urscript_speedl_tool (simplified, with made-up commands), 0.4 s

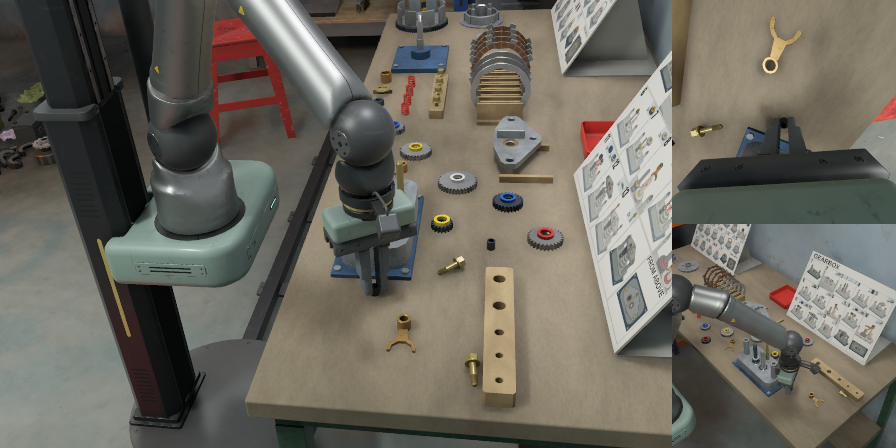R -2 618 796, 0 100 0, -94 0 -33, 11. Camera 638, -5 55 84, 100 9 0

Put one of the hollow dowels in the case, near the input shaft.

speedl(in_tool([-0.002, -0.001, -0.036, 0.00, 0.00, 0.00]), a=5)
rq_move(255)
